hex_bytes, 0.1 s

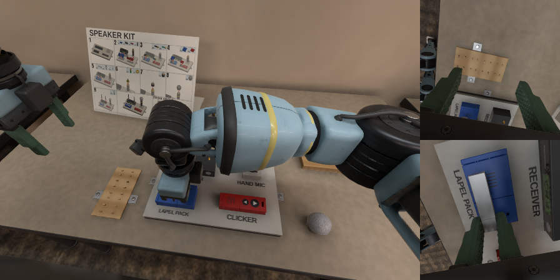R -61 402 191, 0 100 0, 13 0 99, 17. L -319 267 251, 0 100 0, 13 0 99, 69. Base. Camera 479, 0 75 66, 100 0 0

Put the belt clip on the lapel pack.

802801822800800800FF98008008008008008005EF800800800
